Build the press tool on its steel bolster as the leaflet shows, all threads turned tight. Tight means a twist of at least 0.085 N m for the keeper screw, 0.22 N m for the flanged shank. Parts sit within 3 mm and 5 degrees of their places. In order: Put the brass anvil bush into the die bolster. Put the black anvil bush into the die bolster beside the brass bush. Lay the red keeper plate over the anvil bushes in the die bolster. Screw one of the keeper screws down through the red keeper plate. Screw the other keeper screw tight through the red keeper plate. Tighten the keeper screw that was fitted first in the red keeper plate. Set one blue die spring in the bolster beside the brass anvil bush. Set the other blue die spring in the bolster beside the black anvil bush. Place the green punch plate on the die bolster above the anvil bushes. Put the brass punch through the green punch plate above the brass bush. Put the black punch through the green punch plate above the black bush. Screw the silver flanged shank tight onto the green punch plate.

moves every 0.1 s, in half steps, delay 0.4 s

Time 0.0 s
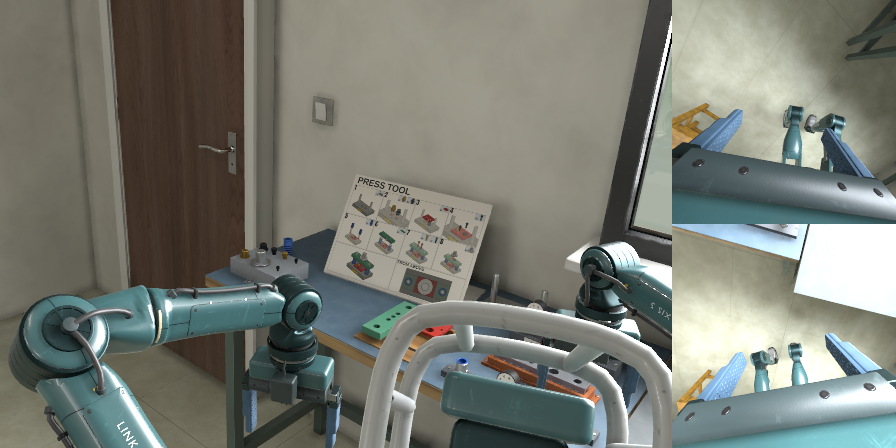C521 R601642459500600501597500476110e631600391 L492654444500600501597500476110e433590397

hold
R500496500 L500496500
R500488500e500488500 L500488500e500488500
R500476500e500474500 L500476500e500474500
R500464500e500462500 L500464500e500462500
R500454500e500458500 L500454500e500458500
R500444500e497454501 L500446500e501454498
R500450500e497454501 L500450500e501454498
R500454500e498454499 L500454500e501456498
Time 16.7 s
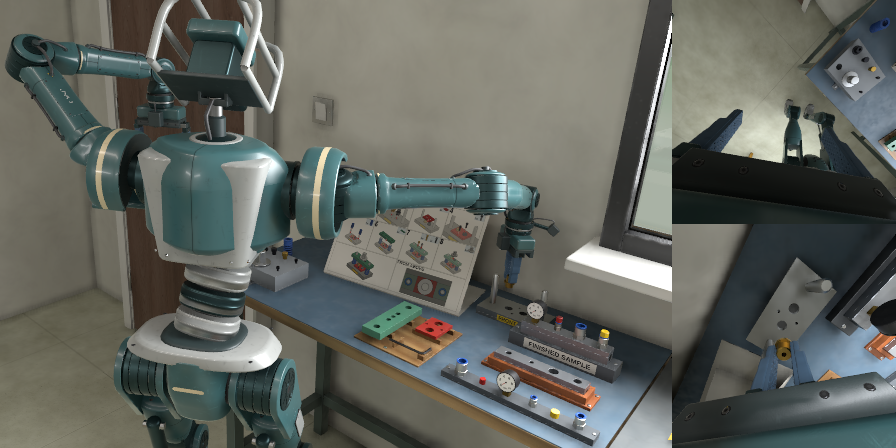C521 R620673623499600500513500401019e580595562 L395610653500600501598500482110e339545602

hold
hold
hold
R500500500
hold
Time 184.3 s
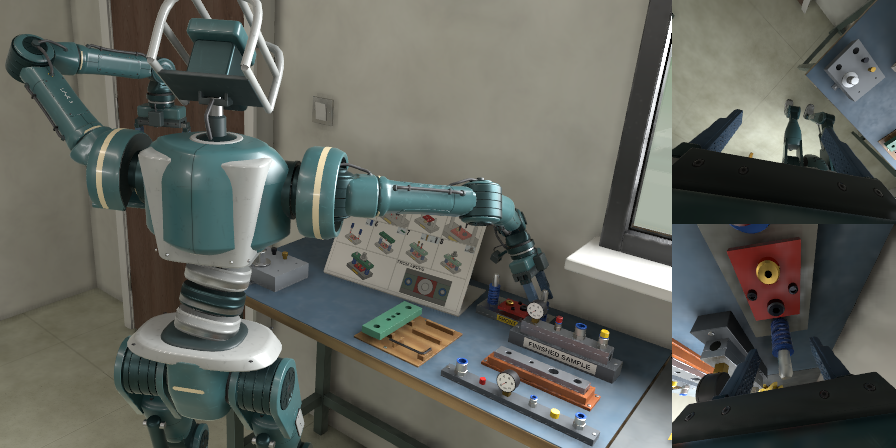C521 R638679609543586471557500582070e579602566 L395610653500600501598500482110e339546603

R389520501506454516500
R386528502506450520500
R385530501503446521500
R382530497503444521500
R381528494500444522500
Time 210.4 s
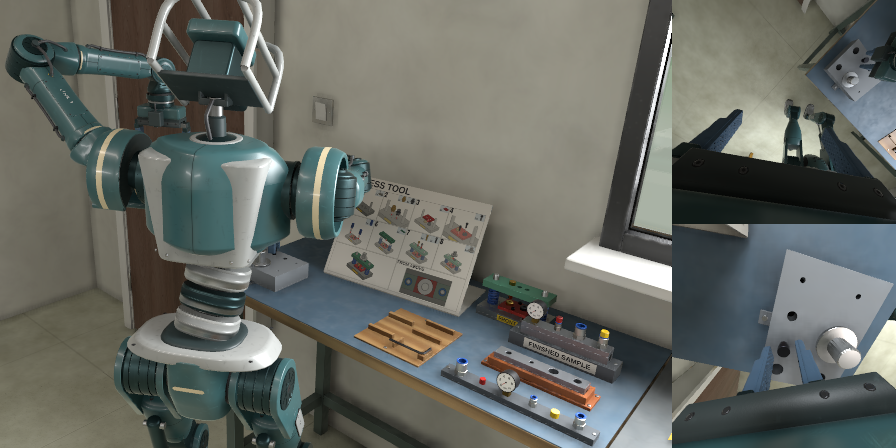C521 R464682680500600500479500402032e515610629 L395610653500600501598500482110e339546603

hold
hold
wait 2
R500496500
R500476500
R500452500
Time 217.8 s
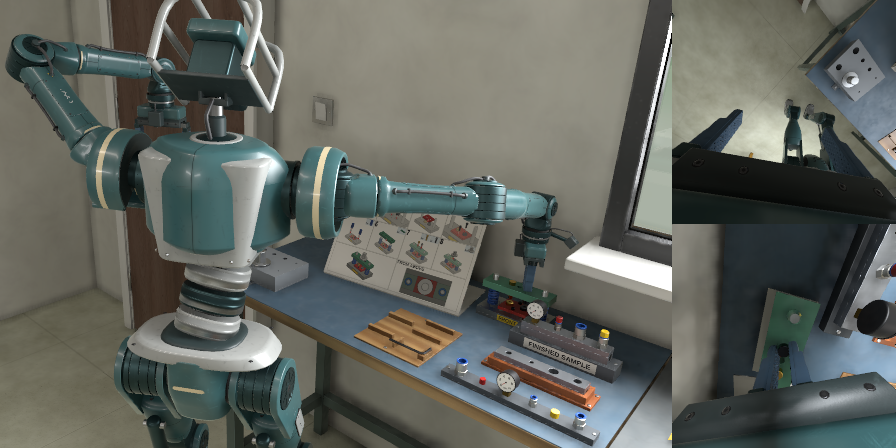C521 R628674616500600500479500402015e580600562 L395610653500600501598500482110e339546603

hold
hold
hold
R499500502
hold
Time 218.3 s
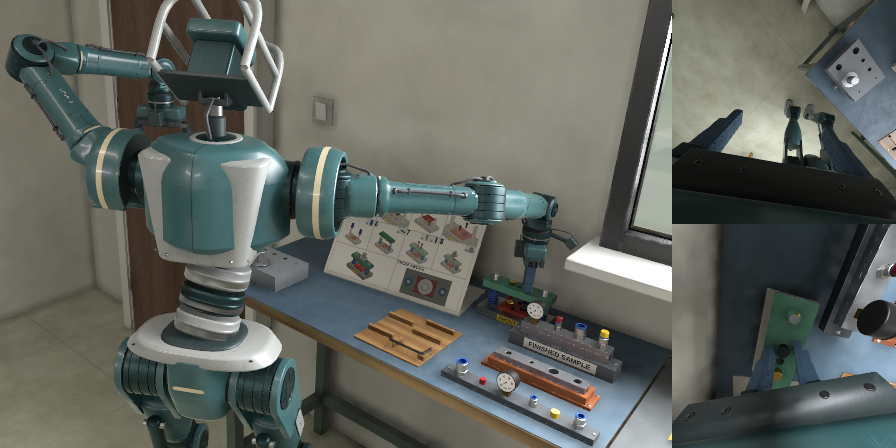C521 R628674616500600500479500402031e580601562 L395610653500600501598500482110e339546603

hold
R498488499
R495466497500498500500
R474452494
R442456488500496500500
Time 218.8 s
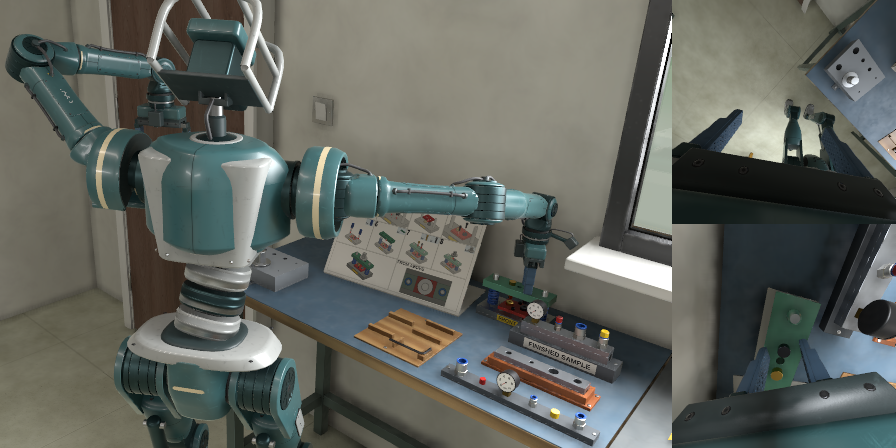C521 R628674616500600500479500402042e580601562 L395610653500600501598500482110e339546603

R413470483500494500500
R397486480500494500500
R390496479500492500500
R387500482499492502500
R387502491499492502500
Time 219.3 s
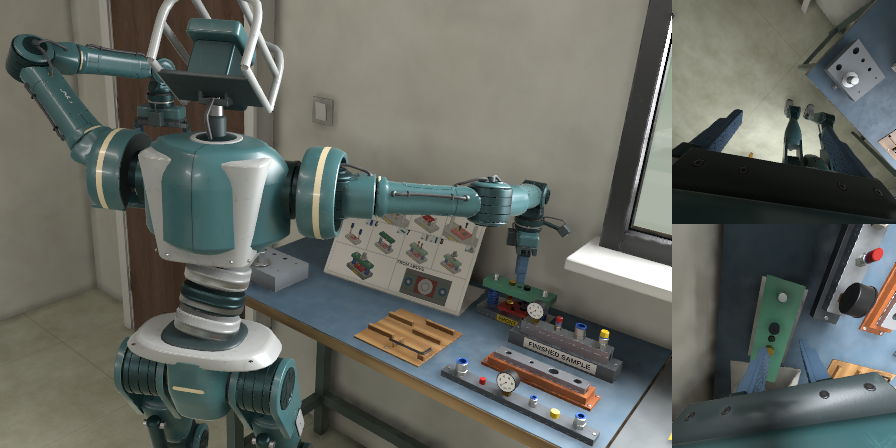C521 R620665615500600500481500402042e580598554 L395610653500600501598500482110e339546603

R388502502499492502500
R390502517499492502500
R391502528499492502500
R392500535499492502500
R395500539499490502500
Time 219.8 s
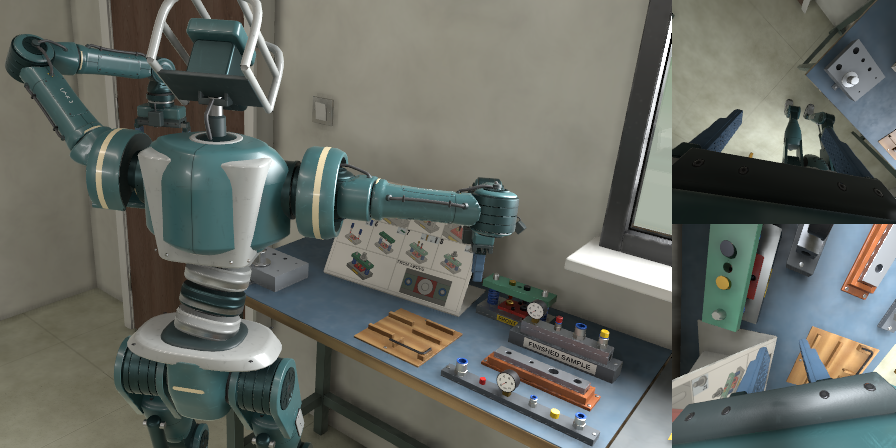C521 R591664611501600500488500401042e579597539 L395610653500600501598500482110e339546603

R396500542499490502500
R396500542502490501500e503500572
R396500542502492501500e500498580
R398500542500492500500e496498589
R398502542499490502500e488498596
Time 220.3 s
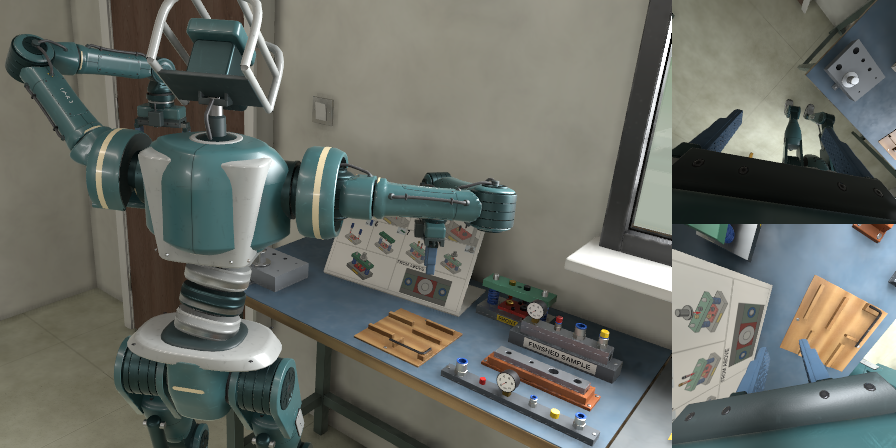C521 R563664619500600500496500400042e580598546 L395610653500600501598500482110e339546603

R398500542499490502500e481498595
R396500542502490501500
R396500542500490500500
R398500542500492500500
R398500542500492500500
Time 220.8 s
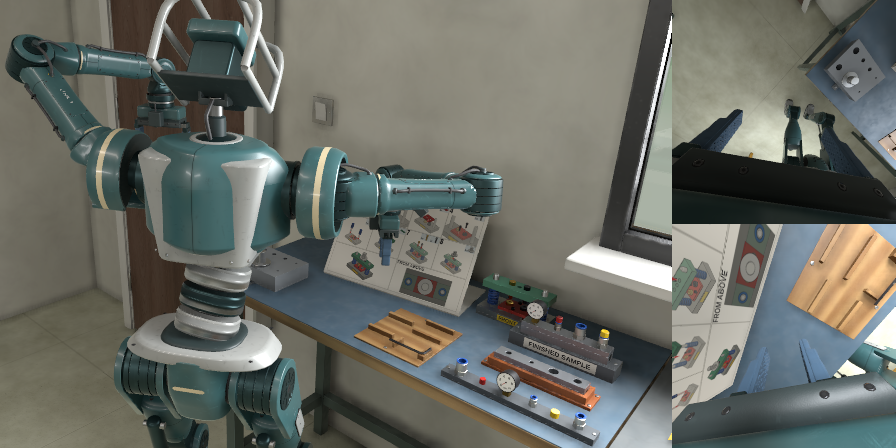C521 R536664631500600500504500400042e579598568 L395610653500600501598500482110e339546603

R398500542502490501500
R396500542502490501500
R396500542502492501500
R398500542500492500500e421500578
R398500542500492500500e418498570
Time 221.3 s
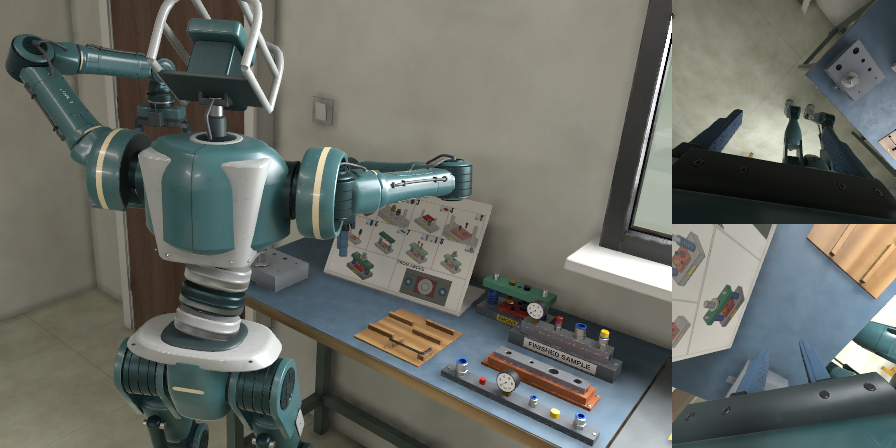C521 R509664642501600500512500401042e569599594 L395610653500600501598500482110e339546603

R398498542502492501500e413502563
R396500542501492503500e410508555
R398502542501494503500e406504549
R407510538500494500500
R423522532500494500500
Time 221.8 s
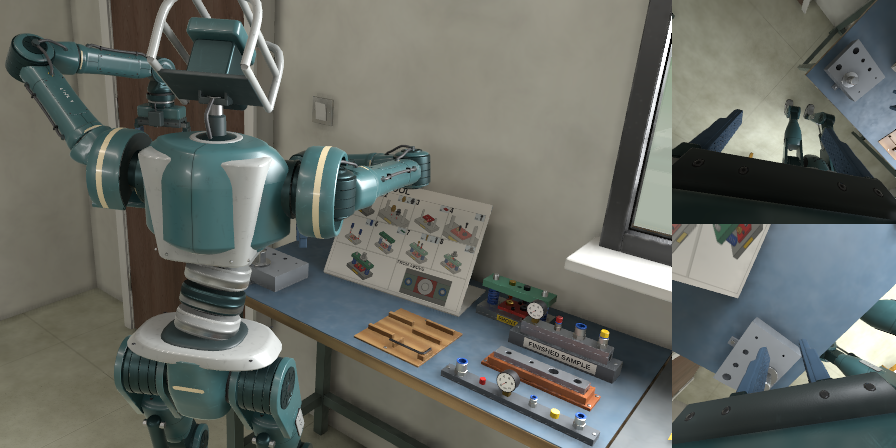C521 R482664653501600500520500402042e549600616 L395610653500600501598500482110e339545603

R446530521502496501500
R474536512502498501500
R493530506
hold
hold
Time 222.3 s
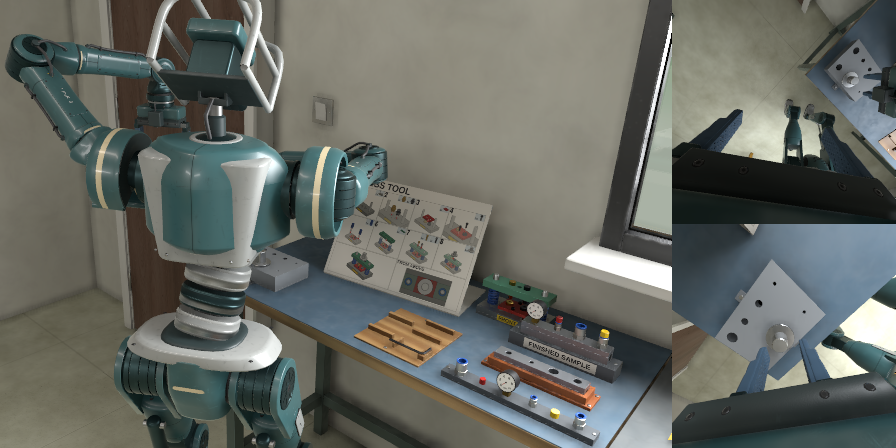C521 R458667663500600499526499403042e525602628 L395610653500600501598500482110e339545603

hold
hold
hold
hold
hold
R500510500
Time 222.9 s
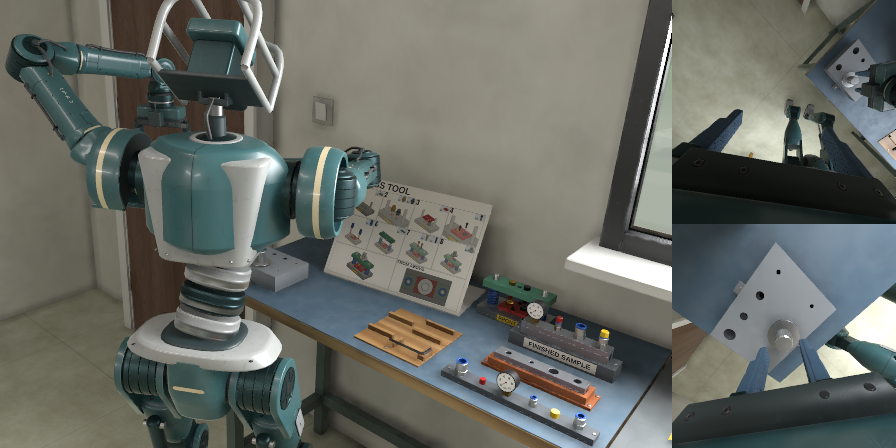C521 R456672664500600500526500403042e521605629 L395610653500600501598500482110e339545603

R500522500
R500540500
R500548500
R501538498
R500518500
hold
R500502500
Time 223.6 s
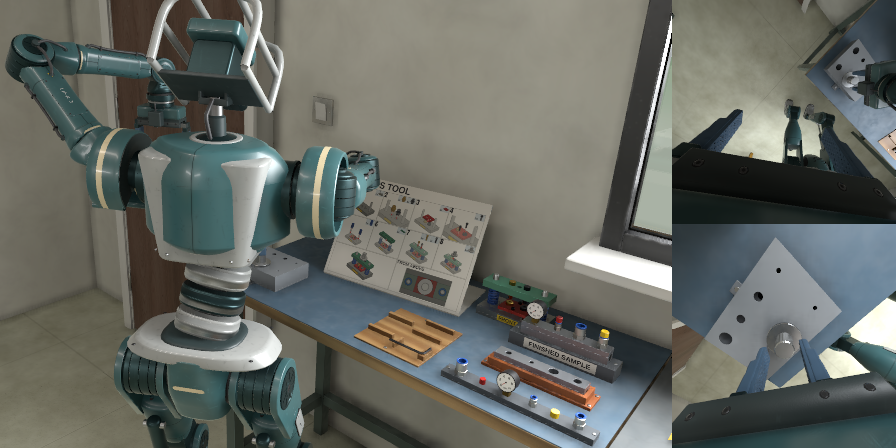C521 R456678664500600500526500403042e520607628 L395610653500600501598500482110e339545603

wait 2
R500500500500500500460
R500500500500500500460
R500500500500500500464
hold
R500496500
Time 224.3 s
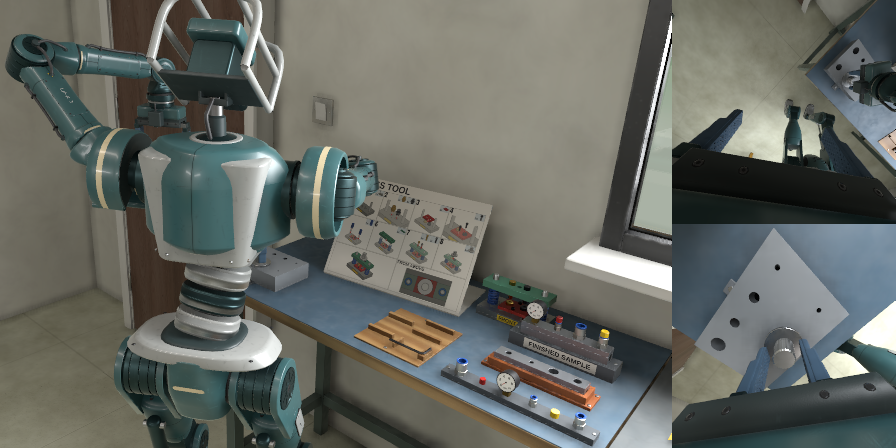C521 R456682664500600500526500403042e520610628 L395610653500600501598500482110e339545603

R500476500
R505454498
R530444488500498500500
R563450475500496500500
R587468466500496500500
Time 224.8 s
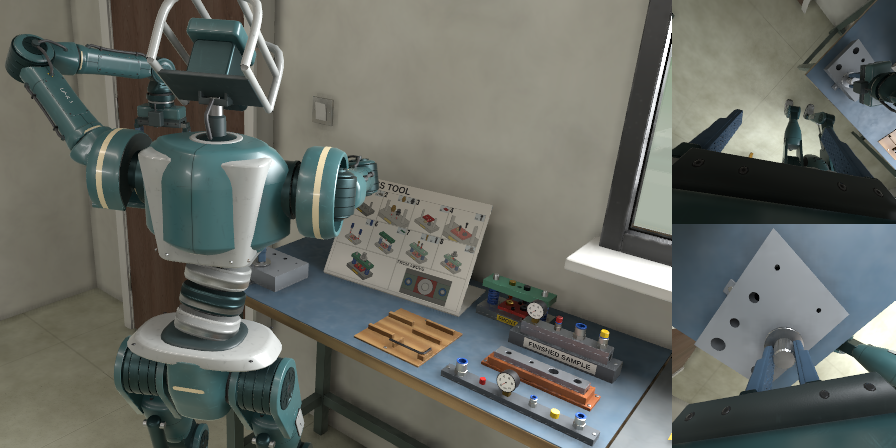C521 R456681664500600500526500403027e520610628 L395610653500600501598500482110e339546603

R598486460500494500500
R602496458498494499500
R602496458498494499500
R602496458500494500500
R604498458500494500500
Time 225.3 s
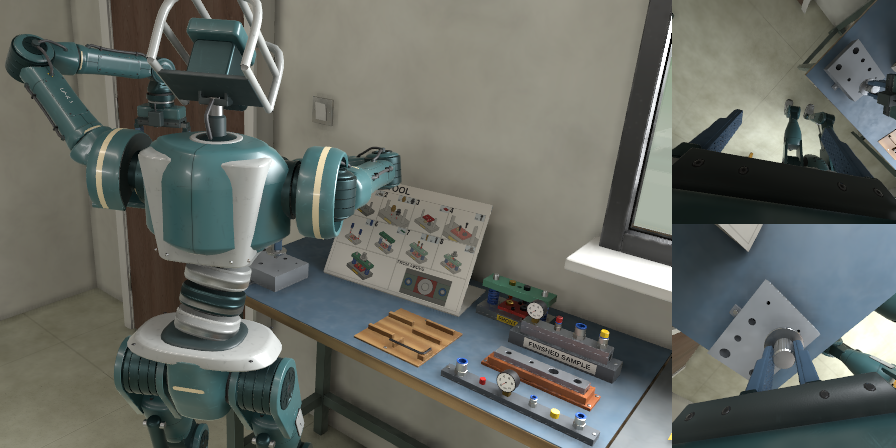C521 R470670658500600501529501404027e533603625 L395610653500600501598500482110e339546603

R604498458498492499500
R602498458498492499500
R602498458500494500500
R602496458500494500500
R602496458498492499500e551484407
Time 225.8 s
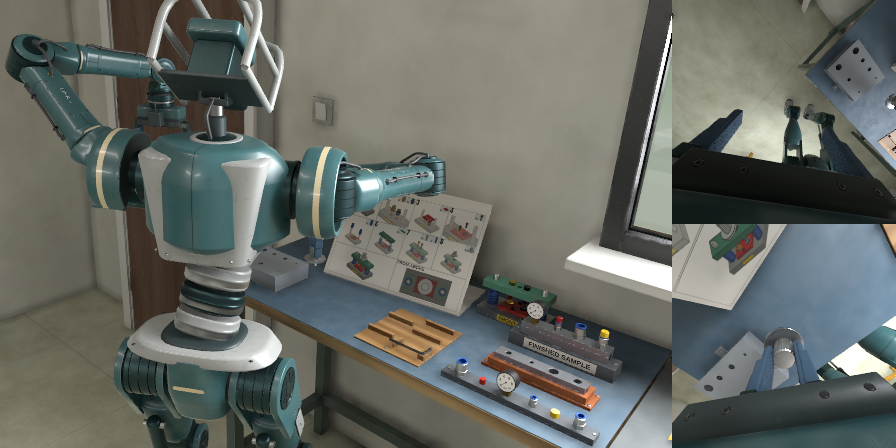C521 R497670647500600501534501406027e557602609 L395610653500600501598500482110e339546603

R602496458498492499500
R601498459500492500500
R602498458500492500500
R602496458500494500500
R601496459500494500500
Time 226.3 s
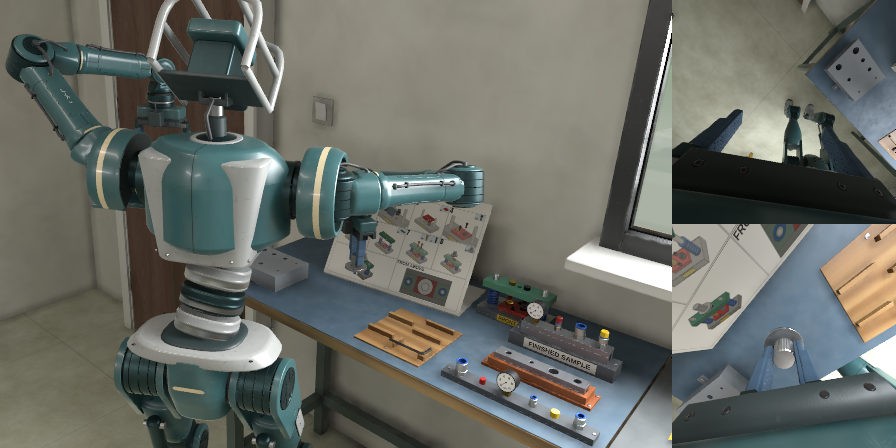C521 R524670636500600500541500409027e574599585 L395610653500600501598500482110e339546603

R601498459500492500500
R603498460498492499500
R604496458498492499500
R603496460501492498500
R603496460501492498500
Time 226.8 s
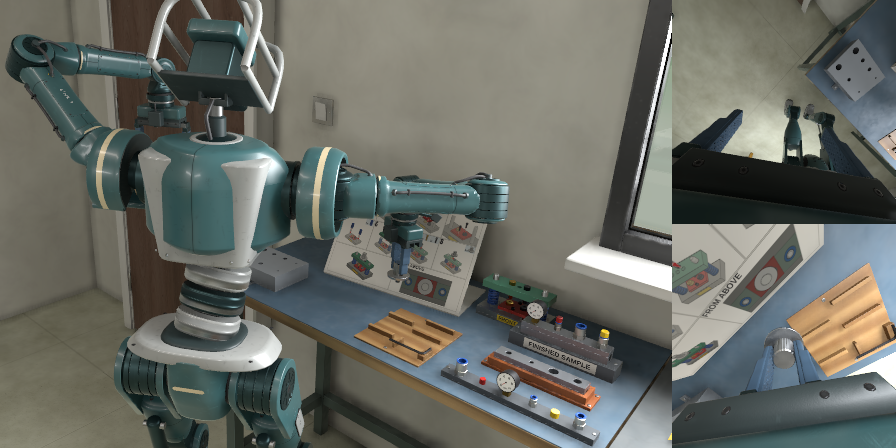C521 R551669625499600500546501411027e580598559 L395610653500600501598500482110e339546603

R605492466500494500500
R606488477500494500500
R606484491500494500500
R606476506501492498500
R604470518501492498500
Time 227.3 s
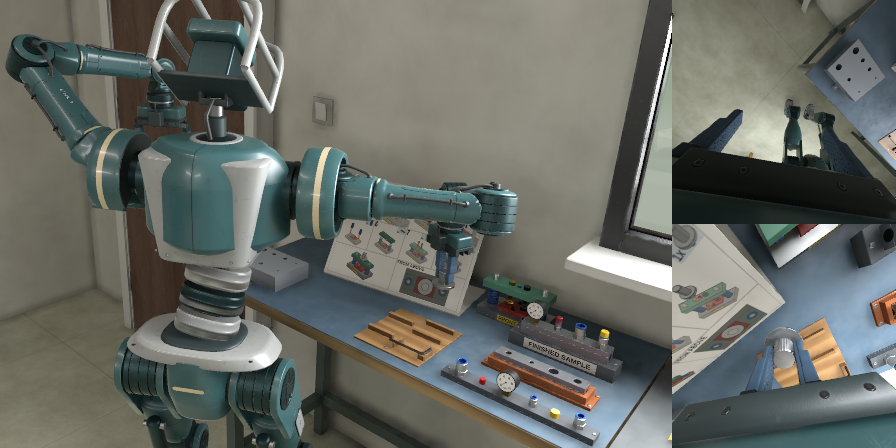C521 R578669614500600500553500415027e580598542 L395610653500600501598500482110e339546603

R602468528501494498500
R598472531498494499500
R588482529e504496571
R572494525501496498500e500494566 Le500494500
R546512515
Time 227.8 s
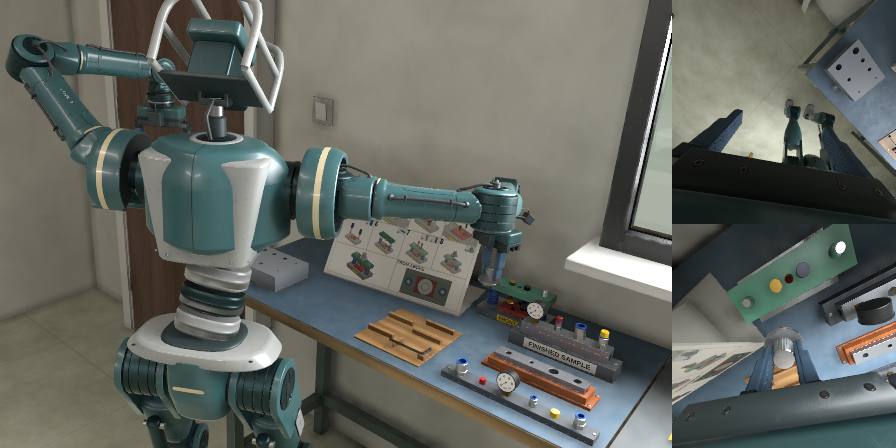C521 R606663614499600500557501418027e580598543 L395610653500600501598500482110e339546603

R520526509
R504520502
R499506502
hold
hold
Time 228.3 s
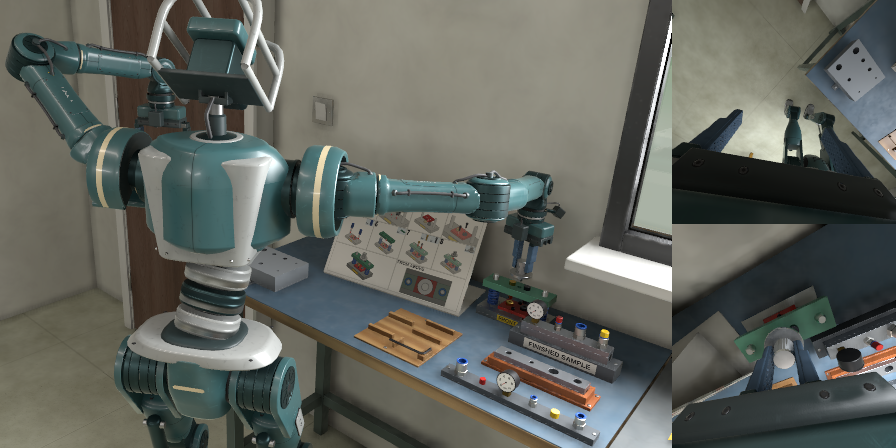C521 R625662619500600500560501420027e580597559 L395610653500600501598500482110e339545603

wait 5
R501502503
R501506503
R499508502
R500506500
R500504500
R500504500
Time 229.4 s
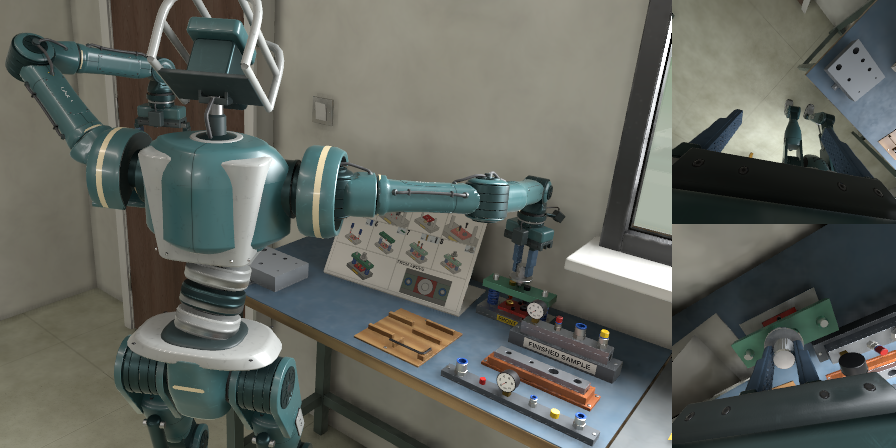C521 R625665619500600500560500420027e580598560 L395610653500600501598500482110e339545603

hold
hold
hold
R500502500499548502500
R500502500499596502500
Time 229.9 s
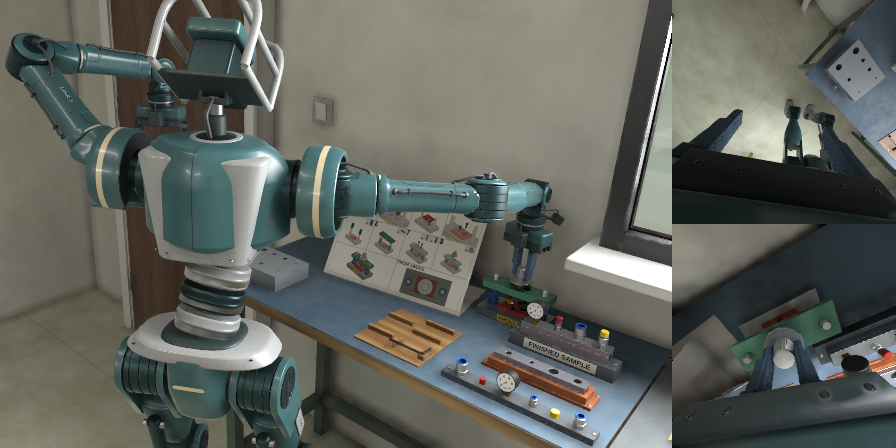C521 R625666620500600500560500420027e580598561 L395610653500600501598500482110e339545603

R500502500500620500500
R500502500500620500500
R500502500500622500500
R499502502500622500500
R499502502500622500500e502494501
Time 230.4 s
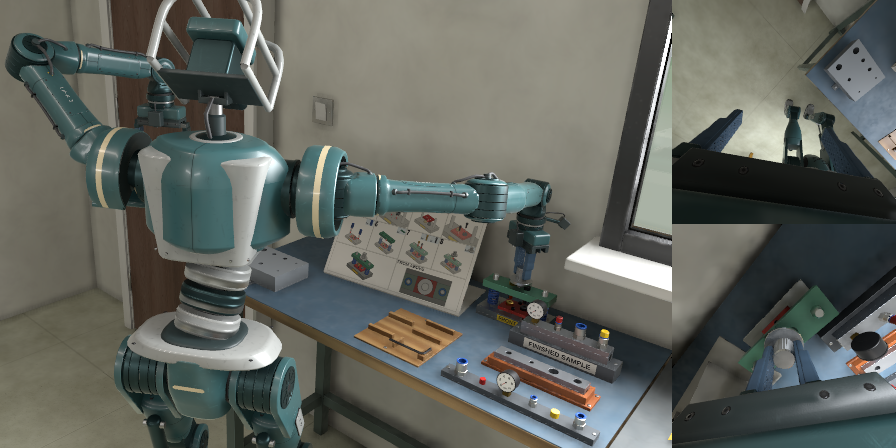C521 R625666620500600500520500402027e580599561 L395610653500600501598500482110e339545603

R499502502500620500500
R499502502500620500500
R499502502500622500500
R499502502500622500500
R499502502500622500500
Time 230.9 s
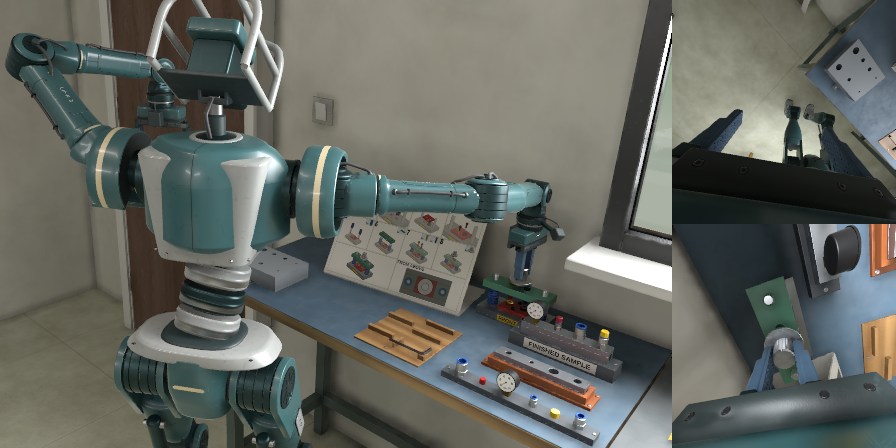C521 R625667619500600500422500437027e580599561 L395610653500600501598500482110e339545603

R499502502498620499500
R499502502498620499500
R499502502498622499500
R499502502498622499500e501494503
R499502502498622499500
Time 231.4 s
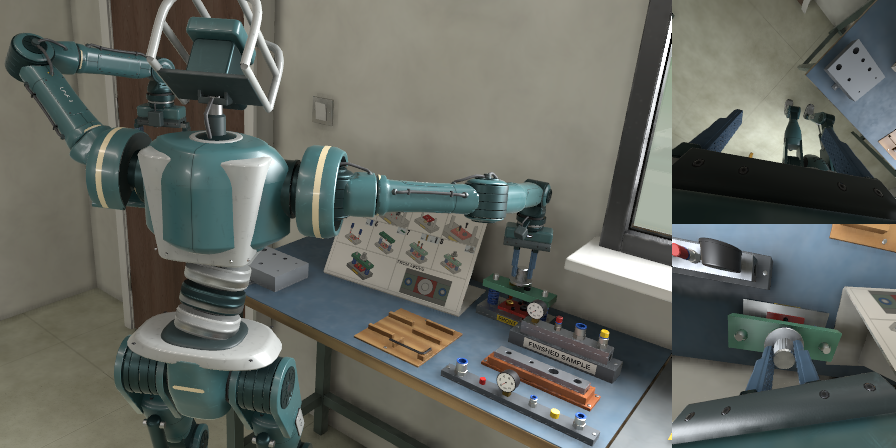C521 R625667619500600500409500541027e580599561 L395610653500600501598500482110e339545603

R499502502498620499500
R499502502498620499500
R499502502498622499500
R501502503500622500500
R502502501500622500500
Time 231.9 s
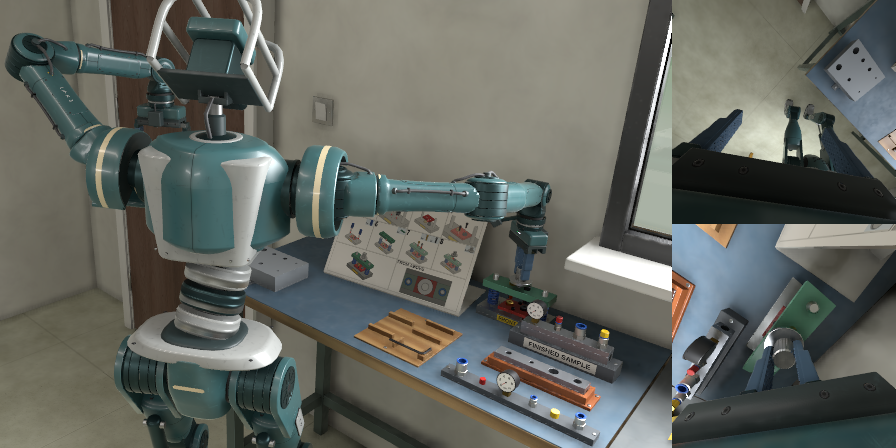C521 R625667620500600500494500600027e580598561 L395610653500600501598500482110e339545603

R502502501500620500500
R500502500500620500500e500494504 Le501500498
R500502500500622500500
R500502500500614500500
R500502500499572502500
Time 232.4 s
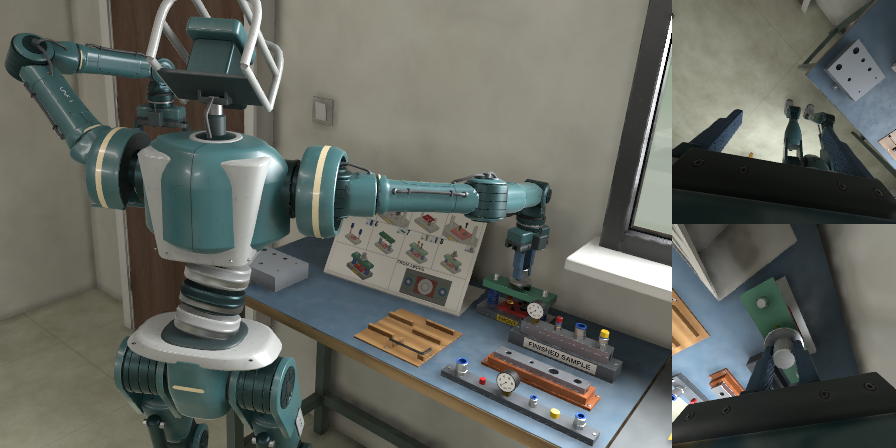C521 R625667620500600500586500551027e580598561 L395610653500600501598500482110e339545603

R500502500499528502500
hold
hold
R500504500500500500510
R500504500500500500508
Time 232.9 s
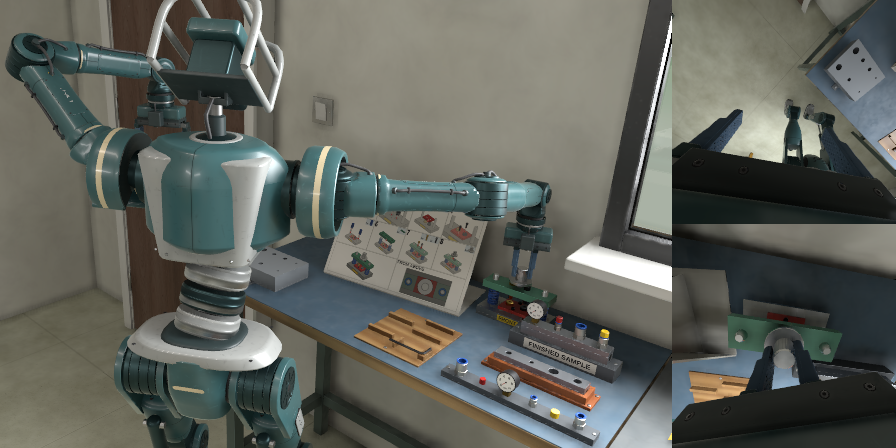C521 R625667620500600500595500468027e580598561 L395610653500600501598500482110e340545603

hold
hold
R500498500499492502500
R500500500499450502500
R499500502500406500500
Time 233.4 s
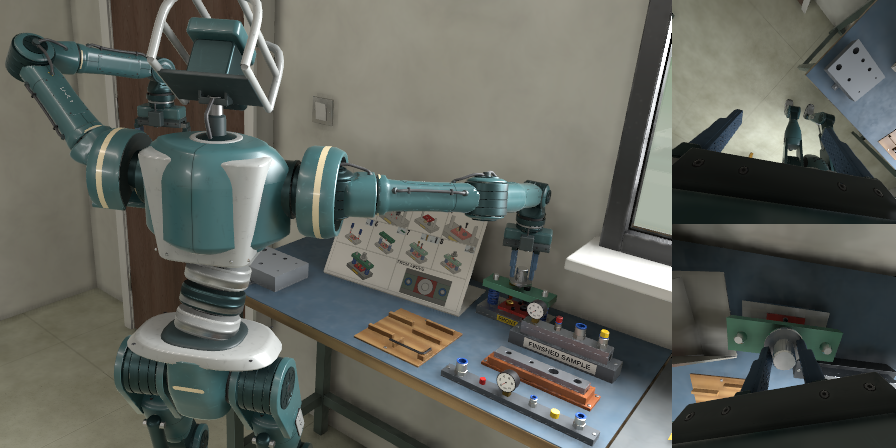C521 R625668620500600500594500467035e580598561 L395610653500600501598500482110e340545603

R500500500500382500500
R500500500500378500500
R500502500502376501500
R500500500502376501500
R501500498500376500500
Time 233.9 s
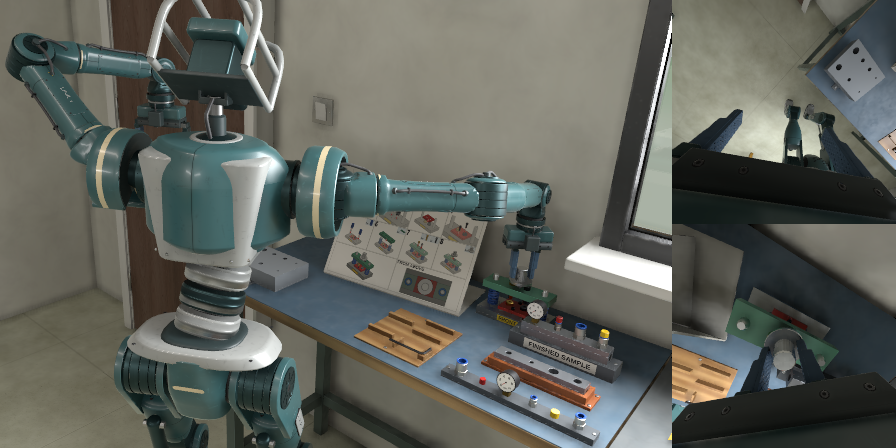C521 R625667620500600500599500511035e580598561 L395610653500600501598500482110e340545603

R500500500500378500500e501494503 Le501500498
R500500500500378500500
R499498502500376500500
R500500500500376500500
R500500500499376502500
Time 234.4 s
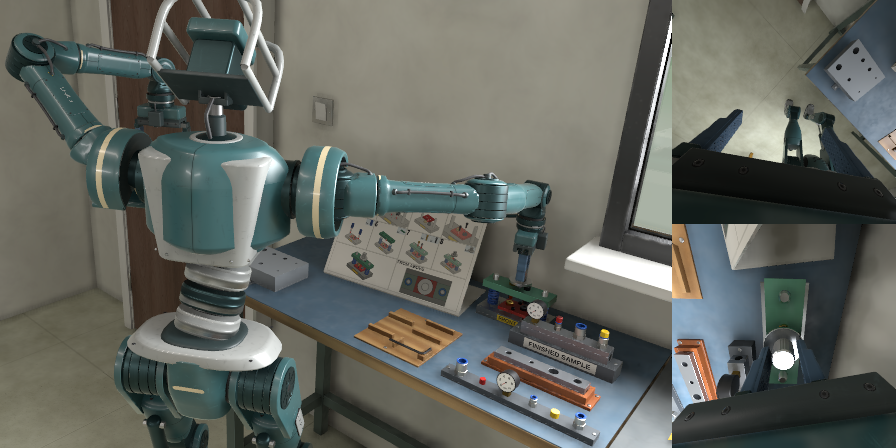C521 R625667620500600500533500594035e580599561 L395610653500600501598500482110e340545603

R500500500499376502500
R500502500502376501500
R500500500502378501500
R501500498500378500500
R500500500500376500500
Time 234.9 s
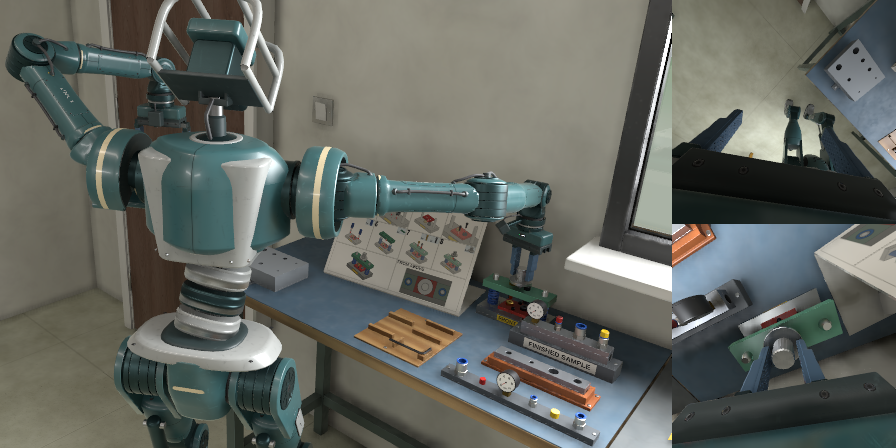C521 R625667620500600500430500572035e580598561 L395610653500600501598500482110e340545602

R500500500500376500500e502494501
R500500500500376500500 Le496504503
R499500502501376503500
R500500500499378502500
R500500500500378500500
